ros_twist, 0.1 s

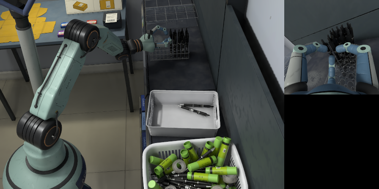R 475 581 108, 92 40 -4, 20 -55 -81, 26, tips 0 -20 133, 18 11 132, -18 11 133. Base. Camera 434 -744 1012, -7 72 -69, 100 1 -8

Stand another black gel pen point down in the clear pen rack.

twist: {linear: {x: -0.031, y: -0.124, z: 0.026}, angular: {x: 0.28, y: 0.19, z: -0.50}}
gripper: {position: 0.026}
thumb: {thumb_x: 0.000, thumb_y: 0.000, thumb_z: 0.000}
index: {index_x: 0.000, index_y: 0.000, index_z: 0.000}
middle: {middle_x: -0.001, middle_y: -0.011, middle_z: -0.005}
cmd_vel: {linear: {x: 0.000, y: 0.000}, angular: {z: 0.00}}
